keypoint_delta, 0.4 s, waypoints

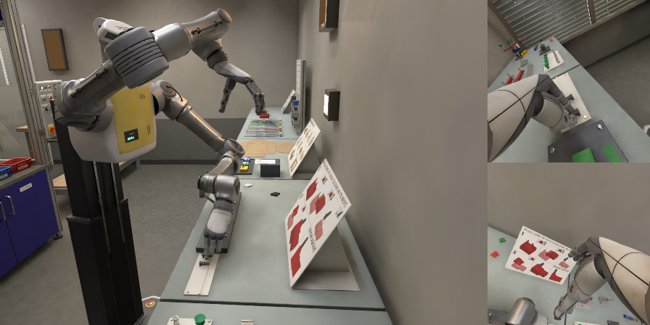R -12 141 1012, 0 100 0, 95 0 -32, 104, tips 9 -10 133, 25 112 135, 7 113 135, -11 113 131. L -134 602 932, -21 98 -2, 9 4 100, 0, tips 17 -39 134, 18 -60 136, 7 -47 74, -11 -44 66. Base. Camera 1475, -1 30 95, 100 3 0

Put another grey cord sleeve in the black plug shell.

L500496500t501490497i501511496m500500496r500499496 B500500500
